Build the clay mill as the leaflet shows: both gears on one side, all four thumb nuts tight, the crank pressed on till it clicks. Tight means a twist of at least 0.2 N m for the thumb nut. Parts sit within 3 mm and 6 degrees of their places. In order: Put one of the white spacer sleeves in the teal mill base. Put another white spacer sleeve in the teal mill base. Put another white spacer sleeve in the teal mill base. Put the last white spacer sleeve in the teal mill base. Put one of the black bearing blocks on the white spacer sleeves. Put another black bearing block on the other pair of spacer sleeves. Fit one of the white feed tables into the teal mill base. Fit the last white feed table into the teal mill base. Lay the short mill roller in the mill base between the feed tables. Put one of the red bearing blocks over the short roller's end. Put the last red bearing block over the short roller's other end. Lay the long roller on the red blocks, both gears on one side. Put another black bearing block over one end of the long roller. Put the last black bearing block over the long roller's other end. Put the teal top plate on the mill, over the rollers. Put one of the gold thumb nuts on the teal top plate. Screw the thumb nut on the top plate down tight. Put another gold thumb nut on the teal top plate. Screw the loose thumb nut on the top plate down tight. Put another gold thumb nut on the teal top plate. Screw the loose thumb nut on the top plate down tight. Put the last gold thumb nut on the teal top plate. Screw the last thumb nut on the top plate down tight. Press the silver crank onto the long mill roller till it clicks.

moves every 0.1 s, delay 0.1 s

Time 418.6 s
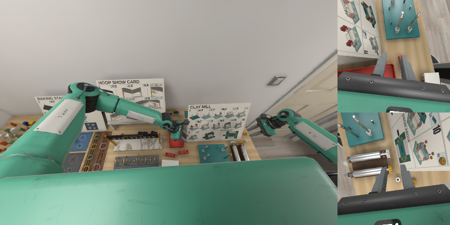C554 R629675331460591500502501600030e650594243 L524675322560578486476501403030e411584327

R501501499
R506508499
R512517499
R512517499e496509507
R507509499
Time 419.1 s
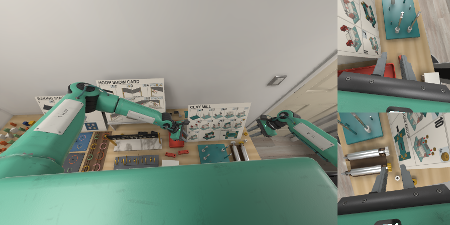C554 R633681331459591500502501600030e649597244 L524675322560578486476501403030e411584327

hold
hold
hold
R503504499500506500500
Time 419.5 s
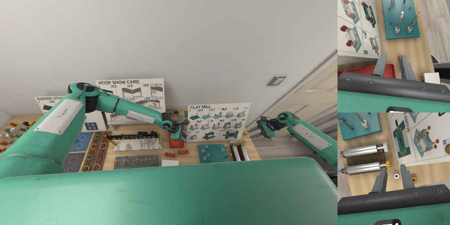C554 R633682331460591500502501600030e649597244 L524675322560578486476501403030e411584327

R508510500500513500500
R512516500500519500500 L500499499
R514518501501522500500
R513516500501520500500
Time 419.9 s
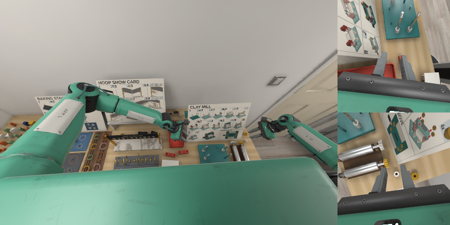C554 R637687331460591508523501597030e647599241 L524675322560578486476501403030e411584327

R509510500501515500500
R504505499500508500500
R501501499
hold
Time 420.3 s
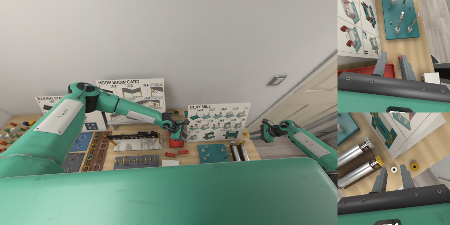C554 R641691332462591516540500592030e647601240 L524675322560578486476501403030e411584327

hold
R499511497500500499506
R499523496
R499529496
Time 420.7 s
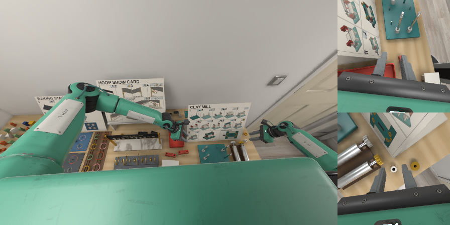C554 R641698331463591516540500592036e645604241 L524675322560578486476501403030e411584327

R500527497
R500525497
R499520498
R499512499501500499500
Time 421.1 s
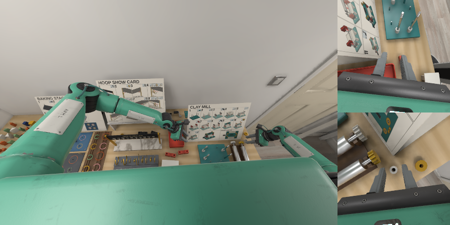C554 R641708330463591516540500592036e641611243 L524675322560578486476501403030e411584327

R499505499
R500501499
R499499499500500500500
R499499499
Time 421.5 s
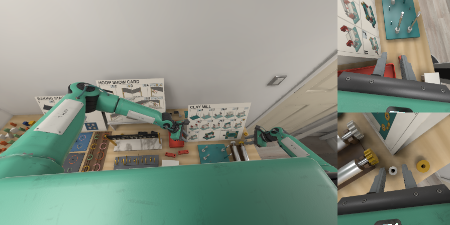C554 R641709330463592516540500592036e640612243 L524675322560578486476501403030e411584327

R499499499500500500464
hold
hold
hold
